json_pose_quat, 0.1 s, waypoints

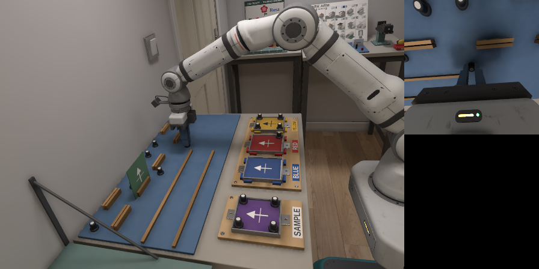R 693 -106 30, 1 0 -100, -5 -100 0, 14. Base. Camera 403 676 506, 25 -84 -48, -97 -21 -13
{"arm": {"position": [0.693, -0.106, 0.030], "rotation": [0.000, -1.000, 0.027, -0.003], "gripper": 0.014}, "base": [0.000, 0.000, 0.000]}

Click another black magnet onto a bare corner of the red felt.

{"arm": {"position": [0.693, -0.106, 0.033], "rotation": [0.001, -1.000, 0.027, -0.005], "gripper": 0.000}, "base": [0.001, 0.000, 0.000]}
